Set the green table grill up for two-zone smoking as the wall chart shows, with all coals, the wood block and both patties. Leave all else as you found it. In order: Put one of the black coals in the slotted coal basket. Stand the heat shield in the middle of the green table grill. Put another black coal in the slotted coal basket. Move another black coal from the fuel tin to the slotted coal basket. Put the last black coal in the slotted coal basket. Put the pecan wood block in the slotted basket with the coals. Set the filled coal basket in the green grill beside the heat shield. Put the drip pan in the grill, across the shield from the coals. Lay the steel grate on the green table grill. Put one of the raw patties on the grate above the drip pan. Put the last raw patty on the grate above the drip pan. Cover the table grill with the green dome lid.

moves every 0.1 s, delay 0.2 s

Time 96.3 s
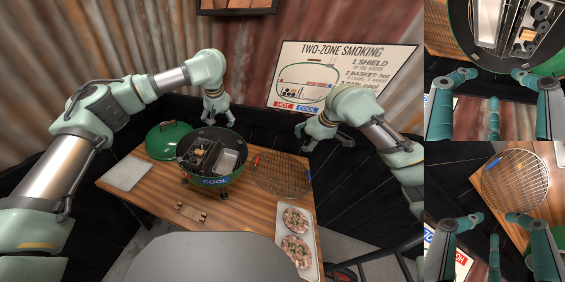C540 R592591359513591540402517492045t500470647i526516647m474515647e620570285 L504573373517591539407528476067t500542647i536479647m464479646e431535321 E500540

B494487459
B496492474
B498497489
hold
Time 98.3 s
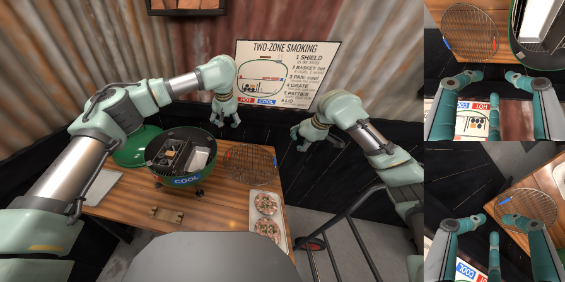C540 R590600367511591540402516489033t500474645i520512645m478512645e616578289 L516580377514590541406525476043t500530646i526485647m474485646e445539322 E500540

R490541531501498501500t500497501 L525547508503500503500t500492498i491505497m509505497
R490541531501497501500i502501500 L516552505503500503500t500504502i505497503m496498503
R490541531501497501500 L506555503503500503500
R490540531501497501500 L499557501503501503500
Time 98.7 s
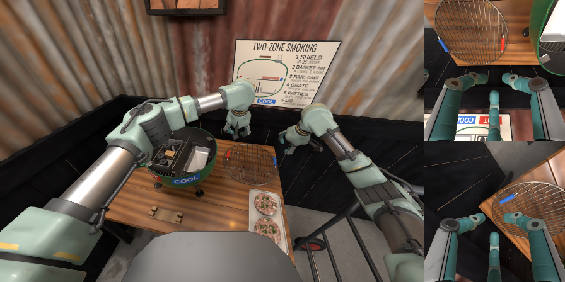C540 R587616379507591541402514486040t500472647i524514647m476514647e605588294 L526597381510589544405522477028t500523645i518490644m481489644e458550321 E500540

R491536529501497501500 L492557500503501503500i503498501
R492532525502497501500 L489556498503500503500
R494523518502498501500 L488552498503500503500
R496515512502498501500 L489546497503500503500
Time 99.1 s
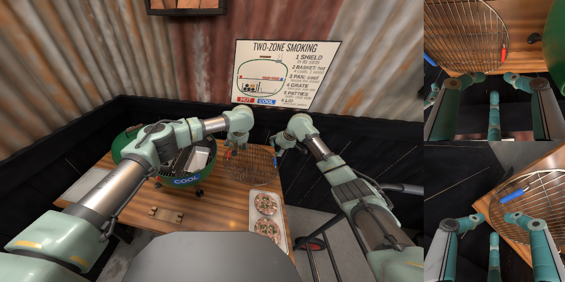C540 R584631391504591541403513482040t500472647i524514646m476514647e596592298 L525619381507588547404519479039t500528646i524486647m476486647e459563320 E500540

R498506506 L491535498503500503500
L494524498502500503500
R499498499 L496512498
hold
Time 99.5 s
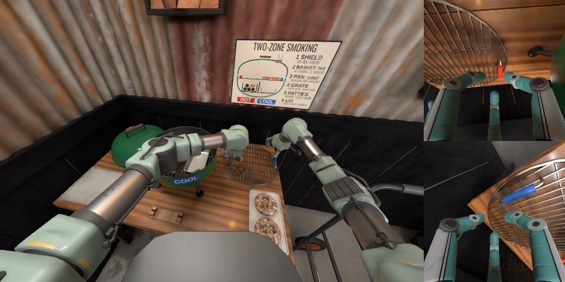C540 R583636394502591542403512480040t500472647i524514646m476514647e593593300 L522634381503587550403515479039t500528646i524486647m476486647e458572319 E500540

hold
L499498499
hold
hold
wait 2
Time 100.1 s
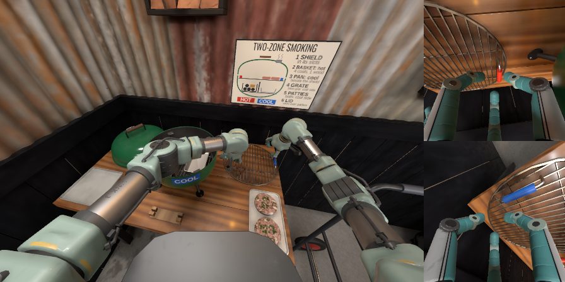C540 R583636394502590543403512480040t500472647i524514646m476514647e593593300 L522636381503587550403515479039t500528646i524486647m476486647e459573319 E500540

hold
R498498492500505501500 L499498500500505505500
R498498486501511503500 L499498501500509510500
R498498480502515504500 L500498501500512513500
R499497479503516505500e505515486 L500498501500513513500
R498498479503516505500e504515487 L499498501499513513500
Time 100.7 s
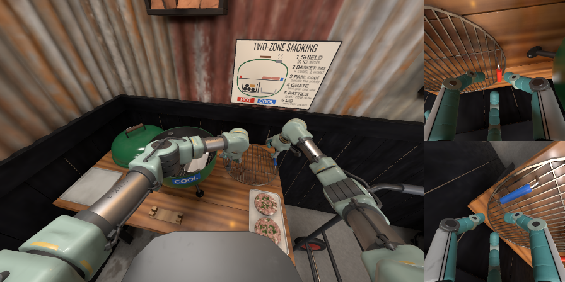C540 R583636391504590543401510489040t500472647i524514646m476514647e595596297 L522636382499587549401507487039t500528646i524486647m476486647e462572318 E500540

R497498480503516505500 L499498501499512513500
R497498482503516504500 L499499502498512513500
R498498484502515504500 L500499502498512513500
R498498490501510503500 L499498501498513513500
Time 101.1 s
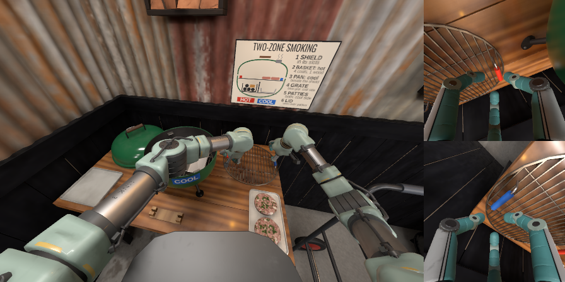C540 R583636384508589545401504510040t500472647i524514646m476514647e598601291 L522635383493587549401490503039t500528646i524486647m476486647e468571317 E500540

L499498501498512513500
R499498498 L499498500498508509500
hold
hold
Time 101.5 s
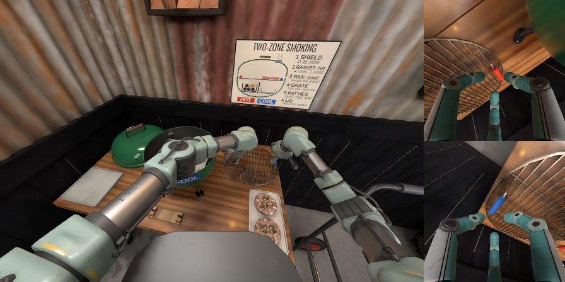C540 R582636381510588546402500521040t500472647i524514646m476514647e598602290 L522635384486586548405474519039t500528646i524486647m476486647e475571314 E500540

hold
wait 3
L498498497
R499498499
hold
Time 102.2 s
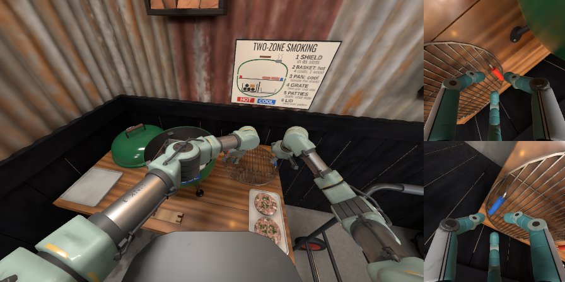C540 R582636381510589545402500521040t500472647i524514646m476514647e598602290 L522636384485587548406472521039t500528646i524486647m476486647e475571314 E500540

hold
R498498499
R497498500 L496498499 B500500498
R494498502500499500500 L493498499500499500500 B500500496
R490498504 L489498500500498500500 B500500493
R486498505501498500500 L486498500500498499500 B500500490
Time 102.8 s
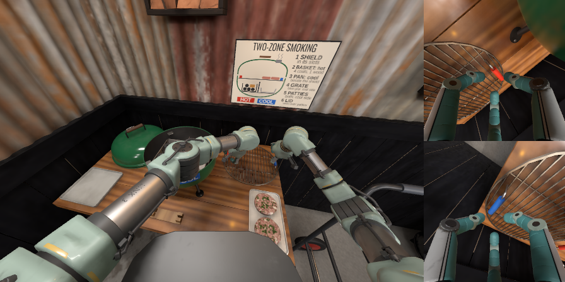C540 R582636381510589545402500521040t500472647i524514646m476514647e598602290 L521636384485587548406472521039t500528646i524486647m476486647e474571315 E500540

R482498507501497500500 L483498500500497499500e488497505 B500500487
R480498508500496500500 L479498500500496500500 B500500484
R477498510500496500500 L477498500501496500500 B500500482
R475498510500496500500 L473498501500496500500 B500500481
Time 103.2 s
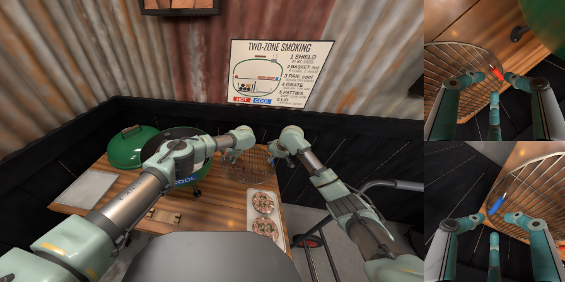C540 R577636384508588546402500518040t500472647i524514646m476514647e594602292 L516636385483587547405473517039t500528646i524486647m476486647e469570317 E500540

R471498511500495500500 L471498501500495500500 B500500479
R469498511500495500500 L470498501500495500500 B500500478
R469498511500495500500 L470498500500495500500 B500500477
R469498511500495500500 L469498499500495500500 B500500477
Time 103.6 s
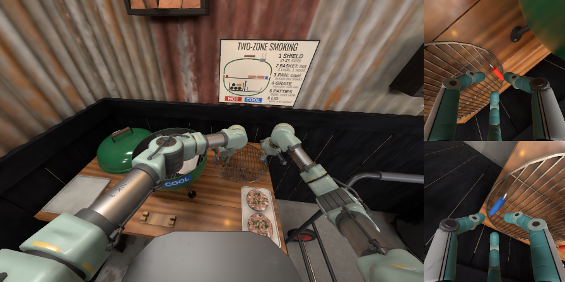C540 R567636388506589546401500512040t500472647i524514646m476514647e588601297 L507635386481587546405472512039t500528646i524486647m476486647e461569319 E500540

R469497511501495500500 L469498499500495500500 B500500477
R468498509501494500500 L470499499500495500500 B500500478
R470498508500495500500 L471499498500495500500 B500500479
R472498507500495500500 L473498497500495500500 B500500480
